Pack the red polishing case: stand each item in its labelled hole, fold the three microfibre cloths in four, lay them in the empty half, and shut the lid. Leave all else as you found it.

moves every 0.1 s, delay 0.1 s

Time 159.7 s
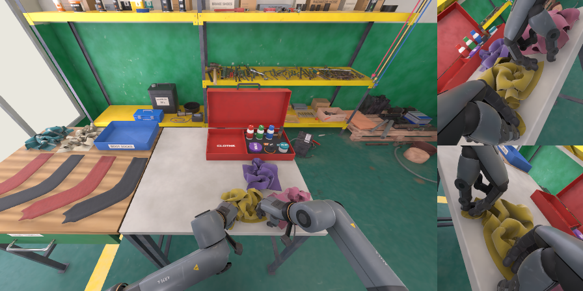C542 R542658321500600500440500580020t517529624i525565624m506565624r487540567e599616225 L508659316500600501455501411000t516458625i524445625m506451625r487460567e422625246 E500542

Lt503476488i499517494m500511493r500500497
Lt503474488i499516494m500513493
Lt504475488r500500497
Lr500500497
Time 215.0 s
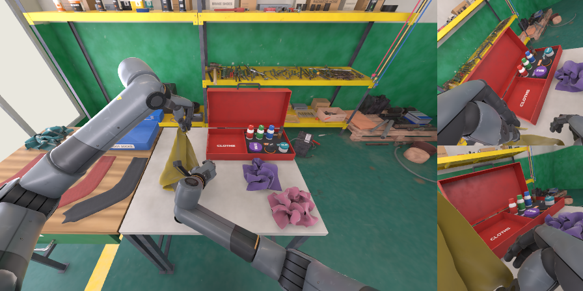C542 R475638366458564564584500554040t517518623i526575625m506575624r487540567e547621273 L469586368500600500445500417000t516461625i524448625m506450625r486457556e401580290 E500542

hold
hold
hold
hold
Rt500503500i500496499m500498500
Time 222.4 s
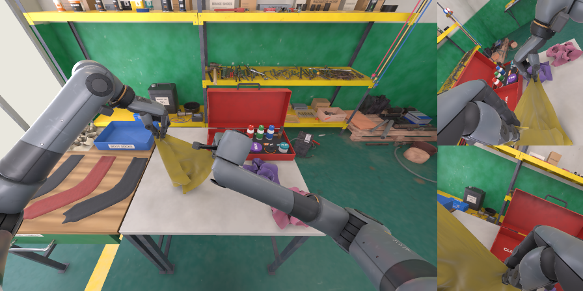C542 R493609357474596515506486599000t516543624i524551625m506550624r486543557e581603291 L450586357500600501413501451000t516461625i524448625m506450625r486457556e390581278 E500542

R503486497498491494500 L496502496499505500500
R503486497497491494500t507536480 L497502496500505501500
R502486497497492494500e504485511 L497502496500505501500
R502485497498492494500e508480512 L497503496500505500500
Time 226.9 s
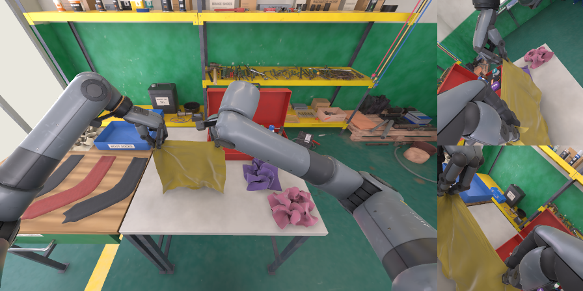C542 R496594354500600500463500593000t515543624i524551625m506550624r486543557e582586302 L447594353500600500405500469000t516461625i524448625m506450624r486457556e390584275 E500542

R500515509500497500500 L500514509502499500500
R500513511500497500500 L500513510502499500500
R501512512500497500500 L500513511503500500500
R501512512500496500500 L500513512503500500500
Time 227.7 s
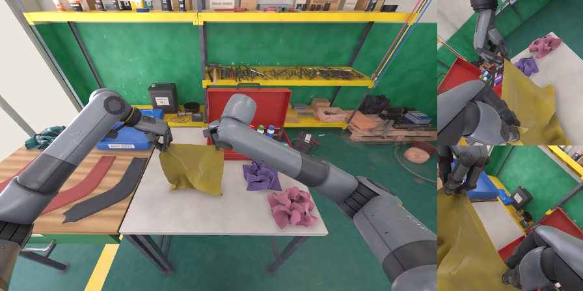C542 R495606364501600499454501589000t515543624i524551625m506549624r486543557e582588301 L447606362500600507406502467000t516461625i524448625m506450624r486457556e393588277 E500542

R500512513501497500500 L500512512503500500500
R500511513500497501500 L500511512503500501500
R500510513500497501500 L500510513
R501511513 L500511514502500500500
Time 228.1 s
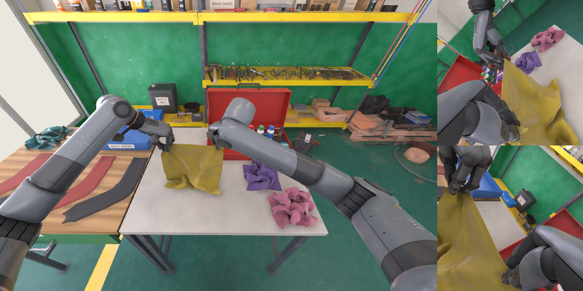C542 R495612370500600499450501586000t515543624i524551625m506549624r486543557e581589301 L447612369499599510405503467000t516461625i524448625m506450624r486457556e395590279 E500542

R501511514500498500500 L500511514
R500510514 L499510513502500500500
R500510514501498500500 L499510514
R500510513501498500500 L499510514502499500500
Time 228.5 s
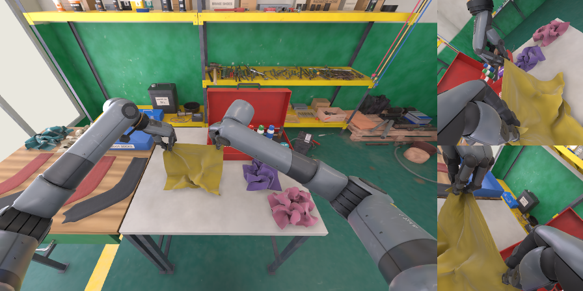C542 R495616376500600499448501585000t515543624i524551625m506549624r486543557e578589302 L447616374499599513405504468000t516461625i524448625m506450624r486457556e398590282 E500542

R501510513500498500500 L500510514
R501510514500498500500 L500511513501500500500
R501510514 L499510513502500500500
R500510514501498500500 L499510514
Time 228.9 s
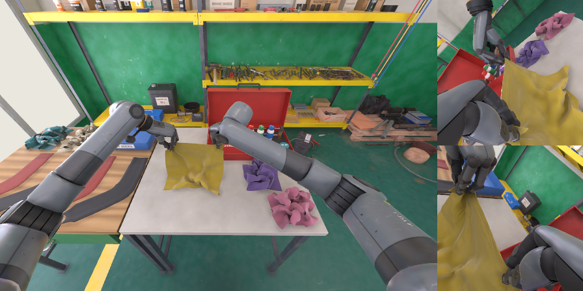C542 R495621382500600499445501584000t515543624i524551625m506549624r486543557e575588303 L447621381500599515406505467000t516461625i524448625m506450624r486457556e402591285 E500542

R501510514501498500500 L499511514502500500500
R501510514500498500500 L500510514
R501510514 L500510513
R501510514500498500500 L499510514502499501500
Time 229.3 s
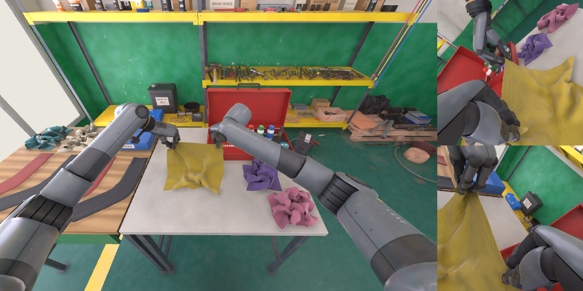C542 R495626388501600499443501582000t515543624i524551625m506549624r486543557e571587305 L447625387500599516405505468000t516461625i524448625m506450624r486457556e406590289 E500542

R500510513 L499510514
R501510513501498501500 L499510513502500500500
R501510514 L499510513
R501510514500499500500 L499511513502500500500
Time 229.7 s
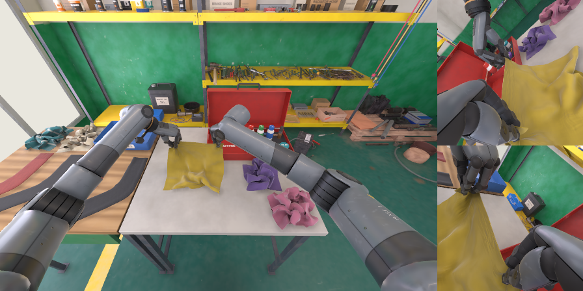C542 R495630394500600500441500581000t515543624i524551625m506549624r486543557e566587306 L446630393499598518405505468000t516461625i524448625m506450624r486457556e410590292 E500542

R501509512500498500500 L500509513
R501507510 L499508511
R501505507 L499505508501499500500
R501503505 L499503504
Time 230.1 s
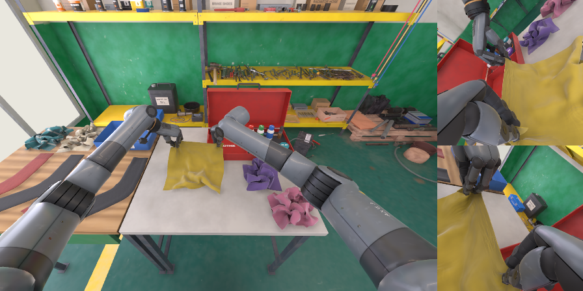C542 R494634399500600499440500580000t515543624i524551625m506549624r486543557e562585307 L446634398499598520405506468000t516461625i524448625m506450624r486457556e415588296 E500542

L499501501501500500500
L499500500
hold
R501500500500499500500
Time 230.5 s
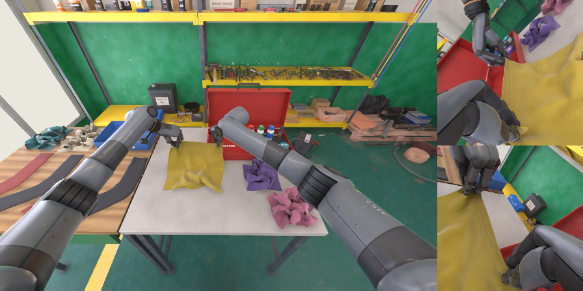C542 R494635400500600500440500580000t515543624i524551625m506549624r486543557e561585308 L446635399500598520405506468000t516461625i524448625m506450624r486457556e415588296 E500542

hold
hold
R501499498 L499498499
R501498497 L499497497
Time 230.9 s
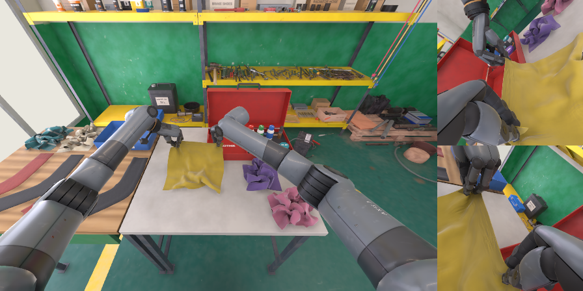C542 R494635400500600500439500579000t515543624i524551625m506549624r486543557e561585308 L446635399500598521405506468000t516461625i524448625m506450624r486457556e415588296 E500542

R501496495500501500500 L500496495
R501494493 L499495494499500500500
R501492492500501500500e512499499 L499493491498500500500
R501490490500501500500 L499491489498499500500
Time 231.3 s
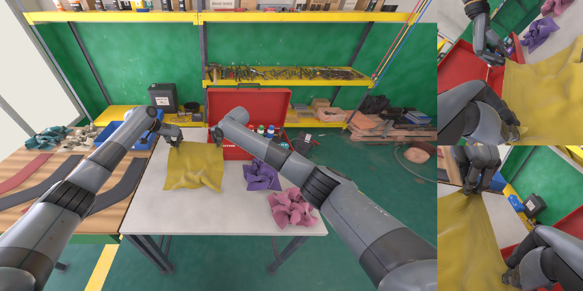C542 R495633398500600500440500580000t515543624i524551625m506549624r486543557e565585307 L446633397500598520405506468000t516461625i524448625m506450624r486457556e413589294 E500542

R501488487500501500500 L499488487497499500500
R500486484500502500500 L499486485497500500500
R501486483 L499486483497500500500
R501485483499502500500 L499485482496500500500
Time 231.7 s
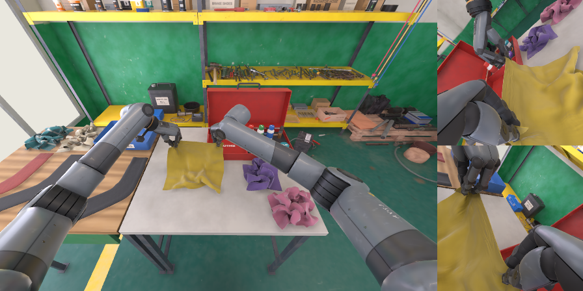C542 R495627391500600500442500582000t515543624i524551625m506549624r486543557e571586306 L446627390499599516406505467000t516461625i524448625m506450624r486457556e408589291 E500542

R501485482499502500500 L499485482496500500500
R500485482500502500500 L499485482497499500500
R500484483500502500500 L499485482497499500500
R500485482500502500500 L499485482496500500500
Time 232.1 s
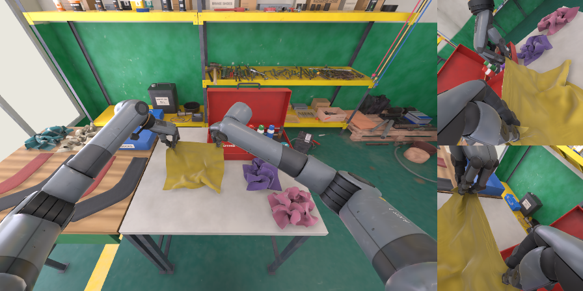C542 R495620383500600500445500584000t515543624i524551625m506549624r486543557e576587304 L446620382499599511406503467000t516461625i524448625m506450624r486457556e403589287 E500542

R501485482500502499500 L500484482496500500500
R501485483499502499500 L499485482496500500500
R500485483499502500500 L499485482496500500500e489494493
R499486482500502500500 L499485482496500500500
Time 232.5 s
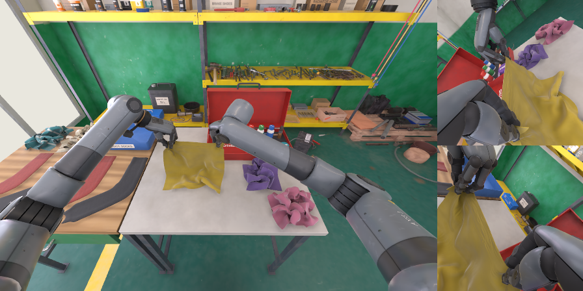C542 R495614377501600500448500585000t516543624i524551625m506549624r486543557e579587303 L446615375500600506406502467000t516461625i524448625m506450624r486457556e399588284 E500542

R500485482500502500500 L499485482496500500500
R501485482 L499485481
R500486482499501500500 L500486481498499500500
R500486481 L500487480497500501500
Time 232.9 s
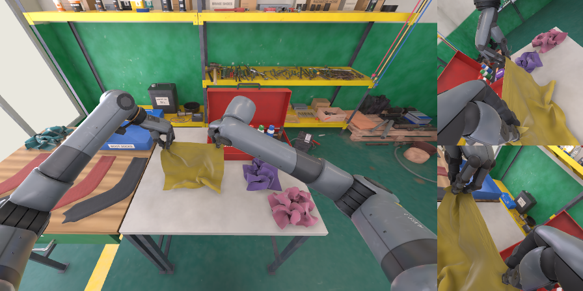C542 R495608369500600500450500587000t516543624i524551625m506549624r486543557e582587302 L446608368500600503406501467000t516461625i524448625m506450624r486457556e395587281 E500542

R500487481500501500500 L500487479
R500488481 L500487479499500500500
R500488480 L500487479
R500488480 L500488479
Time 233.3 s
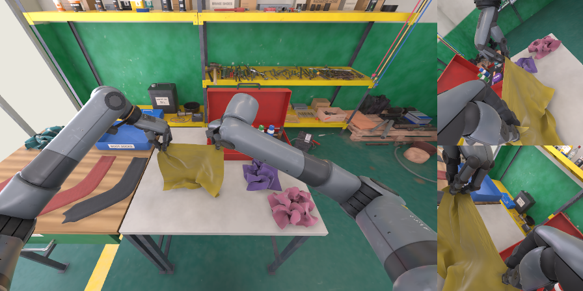C542 R496602359500600501451500587000t516543624i524551625m506549624r486543557e584587301 L447602358500600501406500467000t516461625i524448625m506450624r486457556e391586276 E500542

R500488481 L500488479
R500488481 L500488479
R500488480 L500488479
R500488480e504495500 L500489479
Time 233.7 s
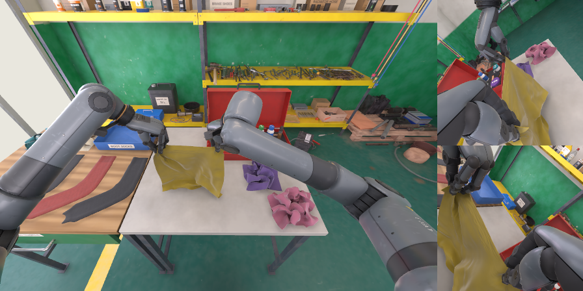C542 R496597351500600500451500587000t516543624i524551625m506549624r486543557e585587300 L447597350500600501406500466000t516461625i524448625m506450624r486457556e388586271 E500542

R500488482 L500489480
R500489483 L501489482
R500491485 L501491485
R500492488 L500492487
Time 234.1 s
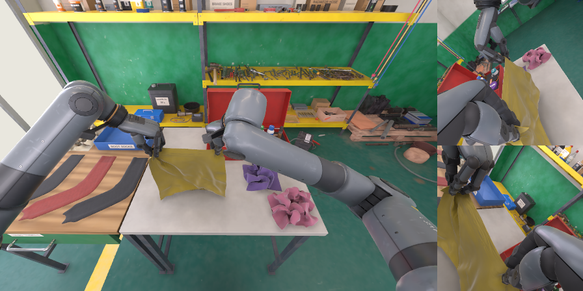C542 R496593344500600500451500587000t516543624i524551625m506549624r486543557e586586300 L447592342500600501406500466000t516461625i524448625m506450624r486457556e385585267 E500542

R500494490 L500495489
R500496492 L500496492
R500497494 L500497495
R500498497 L500498497
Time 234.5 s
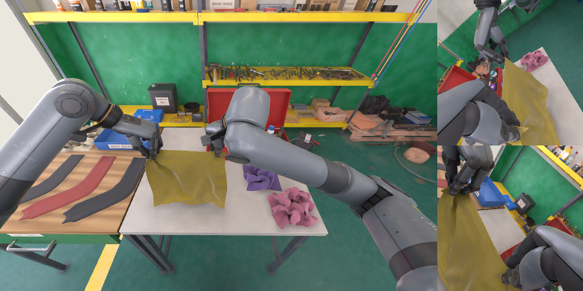C542 R496590339500600500451500587000t516543624i524551625m506549624r486543557e586585300 L447590338500600501406500466000t516461625i524448625m506450624r486457556e384584265 E500542

R500499499
hold
hold
hold
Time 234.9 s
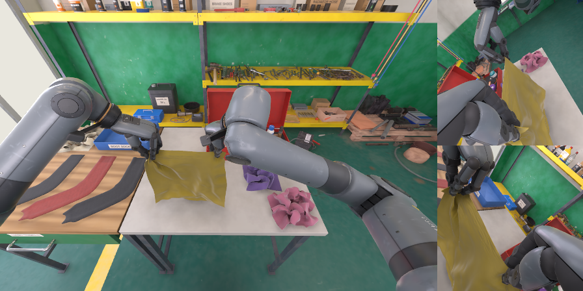C542 R496590339500600500451500587000t516543624i524551625m506549624r486543557e586585300 L447590338500600500406500466000t516461625i524448625m506450624r486457556e384584265 E500542

hold
hold
hold
hold
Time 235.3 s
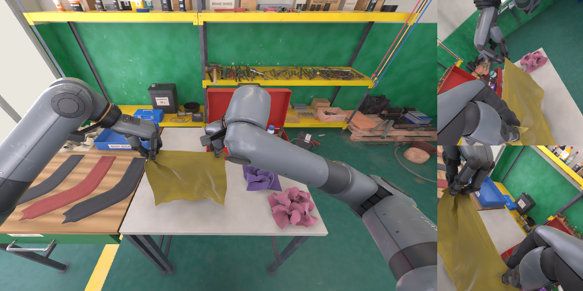C542 R496590339500600500451500587000t516543624i524551625m506549624r486543557e586585300 L447590338500600500406500466000t516461625i524448625m506450624r486457556e384584265 E500542

hold
R500501501 L500501500
R500504502 L500503502
R500507504 L500507504
